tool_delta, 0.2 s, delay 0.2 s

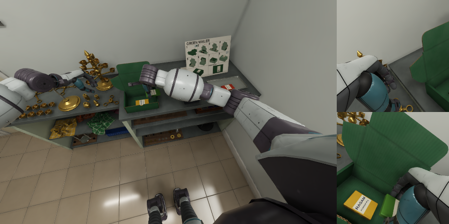R -132 570 548, 0 100 -1, -19 1 98, 54, tips 22 20 153, 30 93 155, 6 95 155. L -470 495 516, 25 95 17, 2 17 -98, 26, tips 22 -35 153, 30 -81 155, 6 -81 155. Base. Camera 693, 0 83 56, 100 0 0

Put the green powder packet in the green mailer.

R567508512500500499486t500507499i500496499m500497499 L500500500500500500499t500500500i500500500m500499500 B500500500
